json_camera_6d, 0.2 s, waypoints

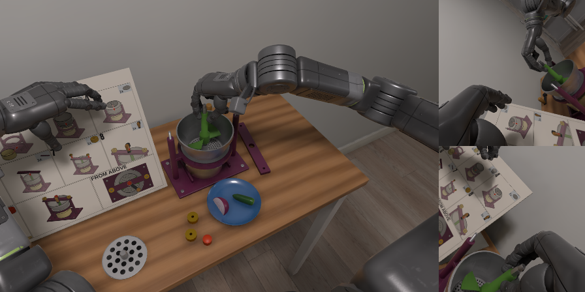R -33 -72 691, -21 56 80, -84 -53 15, 7, tips 15 35 124, 24 58 125, 6 56 125, -10 43 55, -22 42 51. L -276 -41 574, 16 23 96, -69 72 -6, 96, tips 15 12 123, 21 -106 124, 4 -106 125, -13 -107 122, -28 -104 102. Base. Camera 666, 2 -67 -75
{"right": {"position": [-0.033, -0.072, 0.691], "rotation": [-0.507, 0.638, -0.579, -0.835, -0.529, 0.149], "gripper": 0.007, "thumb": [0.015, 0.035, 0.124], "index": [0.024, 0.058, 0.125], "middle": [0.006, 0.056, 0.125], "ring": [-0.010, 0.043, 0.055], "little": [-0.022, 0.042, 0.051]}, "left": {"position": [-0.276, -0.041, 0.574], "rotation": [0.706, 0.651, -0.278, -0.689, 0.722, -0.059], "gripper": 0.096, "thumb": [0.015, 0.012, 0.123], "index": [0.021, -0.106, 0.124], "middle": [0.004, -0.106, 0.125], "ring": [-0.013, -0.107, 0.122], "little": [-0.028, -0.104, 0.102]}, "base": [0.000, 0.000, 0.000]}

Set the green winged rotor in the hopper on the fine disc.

{"right": {"position": [-0.033, -0.063, 0.701], "rotation": [-0.507, 0.631, -0.587, -0.838, -0.521, 0.163], "gripper": 0.000, "thumb": [0.017, 0.050, 0.119], "index": [0.022, 0.051, 0.123], "middle": [0.006, 0.050, 0.123], "ring": [-0.011, 0.044, 0.055], "little": [-0.022, 0.042, 0.051]}, "left": {"position": [-0.276, -0.041, 0.573], "rotation": [0.706, 0.652, -0.278, -0.690, 0.722, -0.060], "gripper": 0.096, "thumb": [0.015, 0.012, 0.123], "index": [0.021, -0.106, 0.124], "middle": [0.004, -0.106, 0.125], "ring": [-0.013, -0.107, 0.122], "little": [-0.028, -0.104, 0.102]}, "base": [0.000, 0.000, 0.000]}
